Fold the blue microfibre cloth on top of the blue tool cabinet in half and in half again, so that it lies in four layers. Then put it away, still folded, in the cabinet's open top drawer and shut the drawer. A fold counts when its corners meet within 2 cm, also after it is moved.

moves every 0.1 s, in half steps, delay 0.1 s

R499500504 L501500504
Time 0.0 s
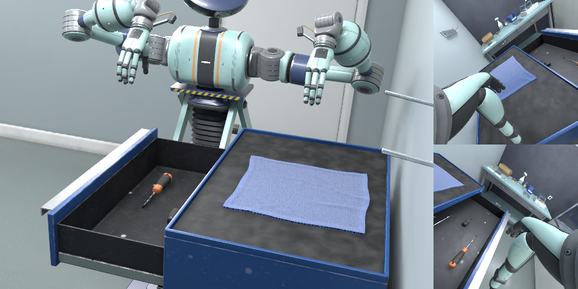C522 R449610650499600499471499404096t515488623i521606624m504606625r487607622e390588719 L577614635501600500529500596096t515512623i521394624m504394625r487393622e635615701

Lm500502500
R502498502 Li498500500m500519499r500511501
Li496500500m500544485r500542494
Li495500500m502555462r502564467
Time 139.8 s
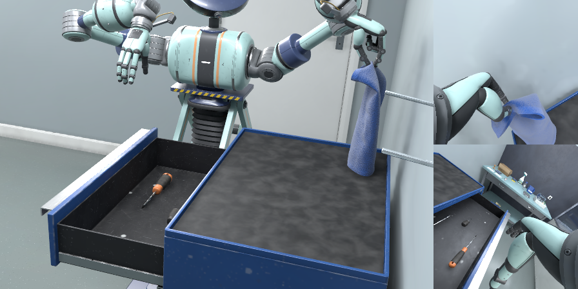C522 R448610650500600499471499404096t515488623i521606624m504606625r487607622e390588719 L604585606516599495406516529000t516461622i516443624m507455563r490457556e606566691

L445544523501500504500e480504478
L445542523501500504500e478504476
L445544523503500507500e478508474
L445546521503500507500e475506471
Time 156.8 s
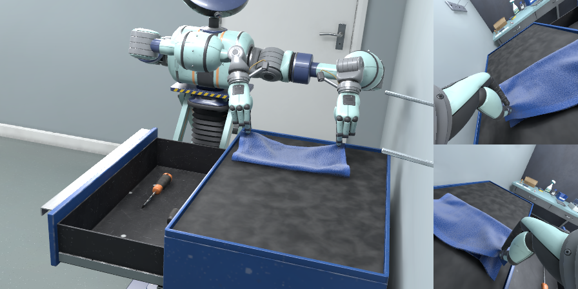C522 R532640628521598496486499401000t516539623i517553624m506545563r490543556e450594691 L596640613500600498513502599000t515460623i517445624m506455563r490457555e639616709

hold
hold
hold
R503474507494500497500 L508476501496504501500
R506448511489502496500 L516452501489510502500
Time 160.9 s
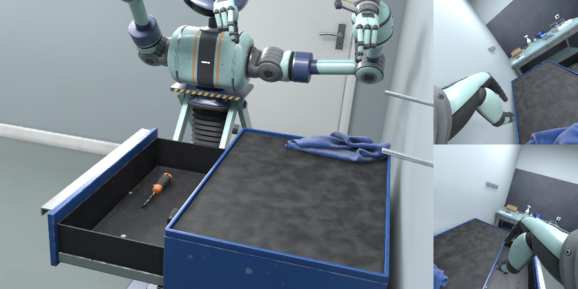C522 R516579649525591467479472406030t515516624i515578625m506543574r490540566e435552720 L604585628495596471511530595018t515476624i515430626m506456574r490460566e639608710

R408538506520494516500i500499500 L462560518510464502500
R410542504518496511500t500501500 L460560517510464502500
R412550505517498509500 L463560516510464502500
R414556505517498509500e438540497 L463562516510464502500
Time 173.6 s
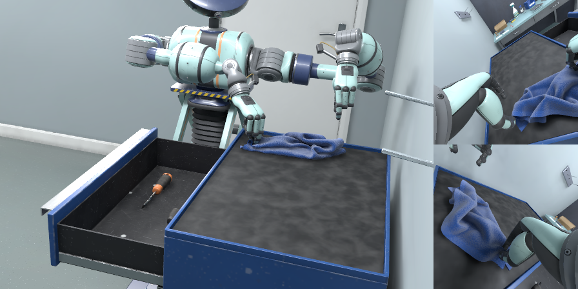C522 R537647627506599490547488413000t516537623i516554624m507545563r490543555e447598690 L596624629500600500512500599029t515484624i515423625m507456574r490460566e641617713

R486444524501502496500
R481446529501502494500
R480452531501500494500t501517494i502484493
R483460527501500494500
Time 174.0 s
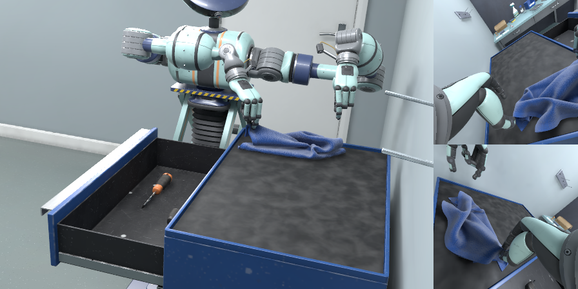C522 R534635632508599490546487412000t517537623i518554624m507545562r490543555e441592692 L596624629500600500512501599029t515484624i515423625m507456574r490460566e641617713

R491474519
hold
hold
hold
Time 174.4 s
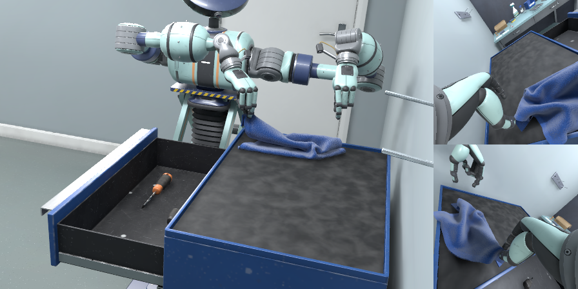C522 R532631635511599490545487412000t516537623i516554624m507545562r490543555e439591693 L596624629500600500512501599029t515484624i515423625m507456574r490460566e641617713

hold
hold
hold
L490516521506502499500t500499500
L477534539517506497500t500496500i500504500
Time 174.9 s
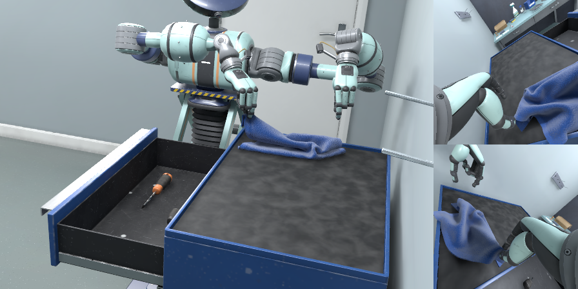C522 R532631634511599491546487412000t516537623i516554624m507545562r490543555e439591693 L596624629500600500512501599029t515484624i515423625m507456574r490460566e641617713

L464552554525508494500t500496500i501504500
L458558562529508495500t500499500i500501500
L463552556527506495500t500499500i500501500
L474538544521504498500t500494499i500506499m500500499r500500499
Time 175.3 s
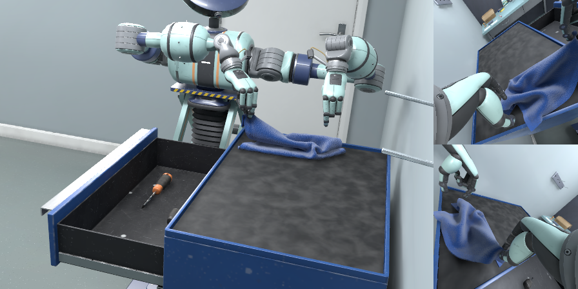C522 R532631634510599491546487412000t516537623i517554624m507545562r490543555e439591693 L589634639503599515517484597025t515481624i515426625m507456574r490460566e641618713

L486520524513504498500t500499500i500501500m499500500r500499500
Lt500497500i500503500r500499500
L500498502500500500500t500502501i500498501m500500501r500500501
hold
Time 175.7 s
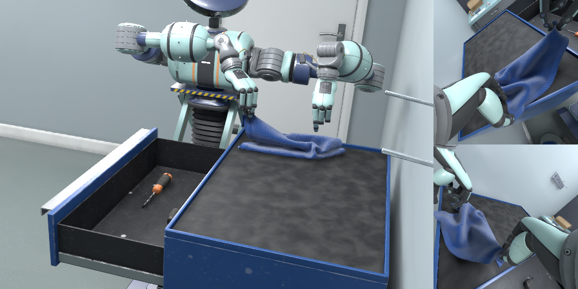C522 R532631634510599491546487412000t516537623i517554624m507545562r490543555e439591693 L585640645506597525519474595021t515478624i515428625m506457574r490459566e641618713

Lt500502500
hold
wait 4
L500514502
L500532500
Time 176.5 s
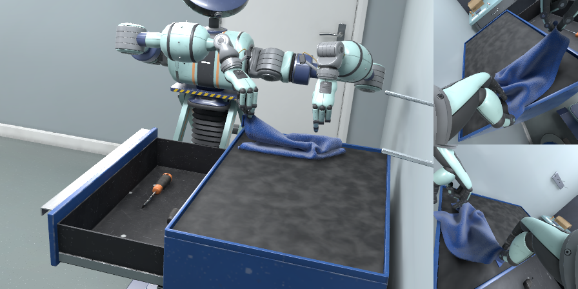C522 R532631634510599491546487412000t516537623i517554624m507545562r490543555e439591693 L585639645505597525519474595023t515480624i515427626m506457574r490460566e641618713

L502540498502500502500
L501538496
L499530492
L498522489
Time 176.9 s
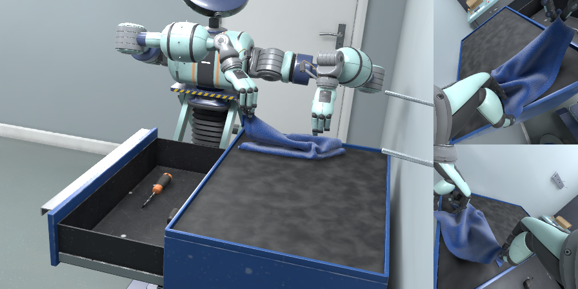C522 R532631634510599491546487412000t516537623i517554624m507545562r490543555e439591693 L585647644504597526519474595023t515480624i515427626m506457574r490460566e641620714

L497512491
hold
hold
Li500498500
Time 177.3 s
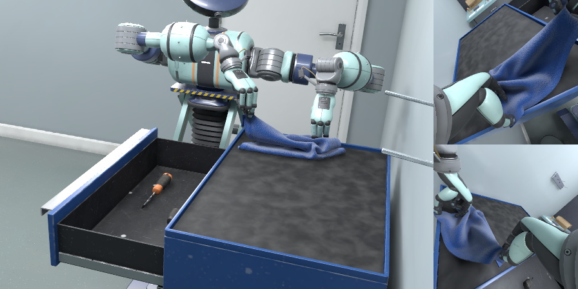C522 R532631634511599491546487412000t516537623i517554624m507545562r490543555e439591693 L585650642504597526519474595023t515480624i515428626m506457574r490460566e641619714

hold
L499498494
L497500485
L495500481498500498500i499498500
L495500483
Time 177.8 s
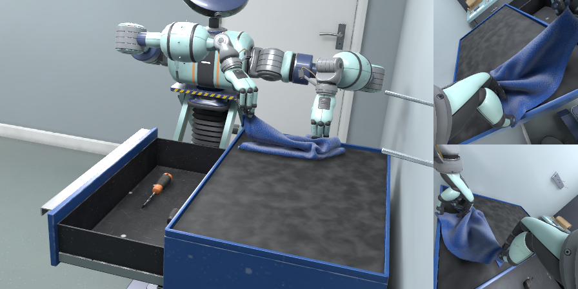C522 R532631634510599491546487412000t516537623i517554624m507545562r490543555e439591693 L584650640504597526519474595023t515480624i515427625m506457574r490460566e641618712

L497500491
hold
L500500502
Li500497500
hold
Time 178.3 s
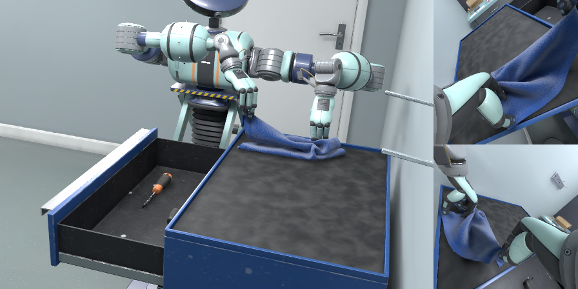C522 R532631635510599491546487412000t516537623i517554624m507545562r490543555e439591693 L584650637505597525519475595023t515480624i515427625m506457574r490460566e640617710

L501502504491502503500
L503504507483504505500
L504506509479502506500
L504506511477500506500
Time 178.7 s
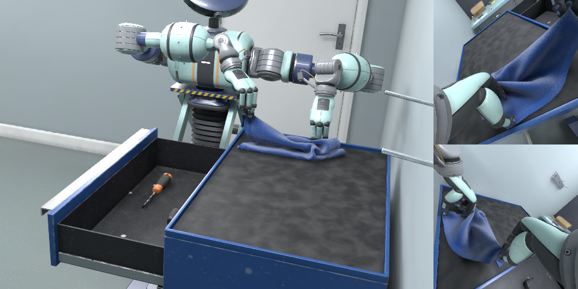C522 R532631634511599491546487412000t516537623i517554624m507545562r490543555e439591693 L584651637504599517520483596023t515480624i515427625m506457574r490460566e641619713

L504508509475500506500
L505508507477500506500
L503506505487500504500
L501504504496500501500
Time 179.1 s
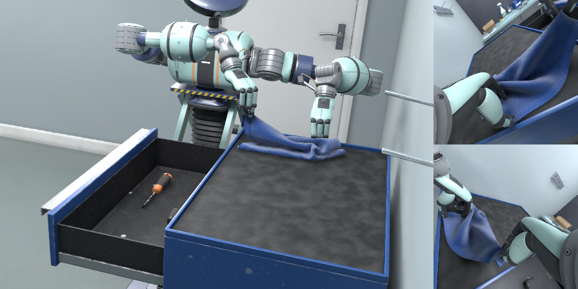C522 R532631635511599491546487412000t516537623i517554624m507545562r490543555e439591693 L584652638500600500521500598023t515480624i515426625m506457574r490460566e643625722

L502502502t500499500i500499500
Lt500495500i500505500m500500499r500500499
Lt501490499i501509499m500500497r500500497
L502504500t501484497i502515497
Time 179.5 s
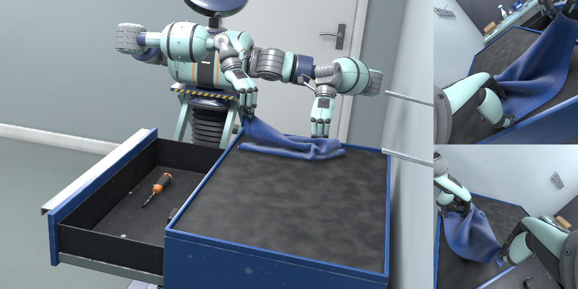C522 R532631634511599491546487412000t516537623i517554624m507545562r490543555e439591693 L584652638500600499521501598021t515478624i515428625m506457574r490460566e643625723

L500504498t501481495i502518495m500500497r500500497
L501502496t501484496i502515496m500500497r500500497
L499502496t501489497i501510498m500500497r500500497
L499502496m500500497r500500497
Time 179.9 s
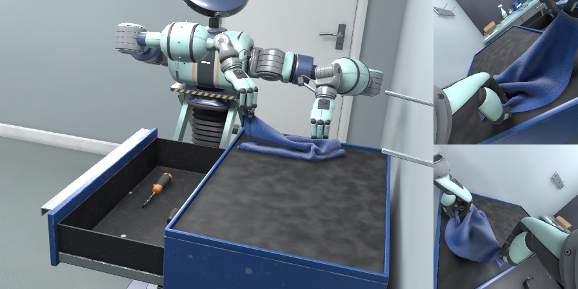C522 R532631634510599491546487412000t516537623i517554624m507545562r490543555e439591693 L584652637500600499521501598000t516462621i517442622m507457570r490460562e643625723

L499502496t501490497i501510497m500500497r500500497
L501502494t501489497i502511497m500500497
L501502494t501488496i502511496m500500497r500499497
L499504494t501487496i502512496m500500497
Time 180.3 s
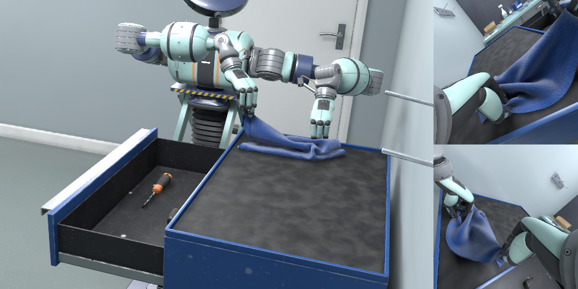C522 R532631635511599491546487412000t516537623i517554624m507545562r490543555e439591693 L583652635500600499521501598000t516462622i517444623m507456566r490459558e643624721

L499504496m500499498
L499504496m500499498r500499499
L501504496t501486495i502513495m500499499
L501504496r500499499
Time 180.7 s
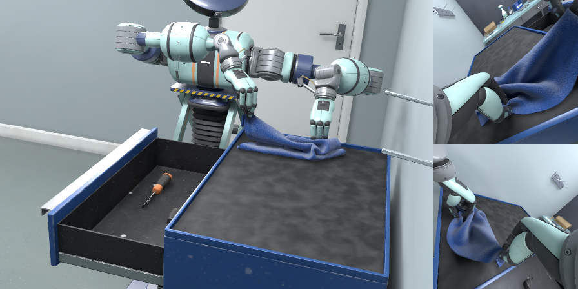C522 R532631635511599491546487412000t516537623i517554624m507545562r490543555e439591693 L583652634500600499521501598000t516462622i517444623m507456563r490458556e643623720

Lr500499499
hold
hold
R505488505499506494500 L504484503
R508478510498512489500 L508466501
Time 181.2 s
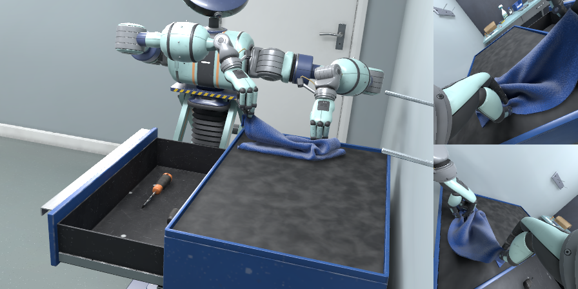C522 R532631635511599491546487412000t516537623i517554624m507545562r490543555e439591693 L583652634500600499521501598000t517462622i517444623m507455563r490457555e643623720

R510472514498518487500 L510452500
R509468516496520487500 L512446500t500486495
R511462518497522485500 L519440497495502503500
R513460519497524485500 L523438494493504505500
